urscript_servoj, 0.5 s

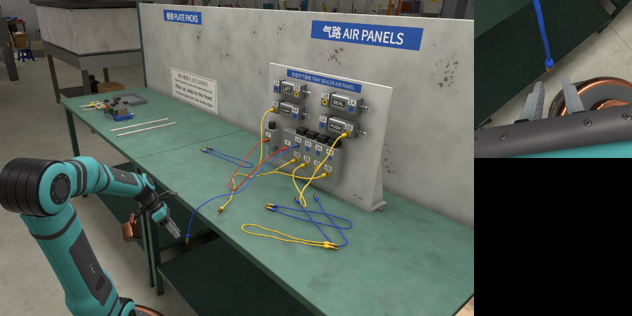R joints -64 -20 144 -39 63 -92, 313 233 764, 50 -24 -83, -13 -97 21, 28. Base. Camera 214 -944 1597, 25 88 -41, 96 -28 0
servoj([-1.1155, -0.3550, 2.5071, -0.6772, 1.0971, -1.6061])
rq_move(189)
set_base([0.000, 0.000, 0.0000])

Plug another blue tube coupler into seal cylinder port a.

servoj([-0.9487, -0.3533, 2.5110, -0.5903, 0.9310, -1.7224])
